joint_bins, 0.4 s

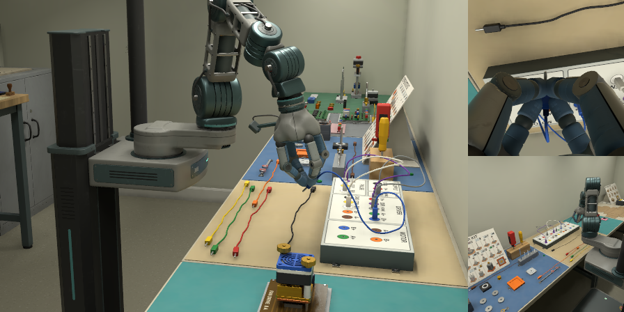R joints -5 60 13 111 -17 48 -78, 501 -254 149, 22 2 -97, 78 60 19, 6, tips 0 -8 157, 9 0 157, 0 17 156, -18 0 156. Torso joints 557. Base. Camera 617 -1551 525, -21 95 -24, 98 22 1

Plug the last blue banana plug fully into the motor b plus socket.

132 132 149 136 95 64 110 0 128 128 128 128 128 128 128 128 128 128 128 128 128 128 128 128
